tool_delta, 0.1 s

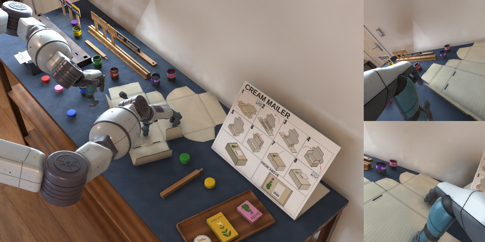R -95 1300 1256, -6 98 19, 88 -4 48, 101, tips 21 -3 153, 30 118 154, 6 118 154. L -339 1224 1348, 12 99 1, -18 3 -98, 32, tips 23 -22 137, 24 -95 138, 8 -54 93. Base. Camera 1324, 0 71 70, 100 0 0

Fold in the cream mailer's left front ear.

R498498514500500500499t500502500i500500500m500501500 L487501518501496492501t500500500i500501499m500500500 B500500500
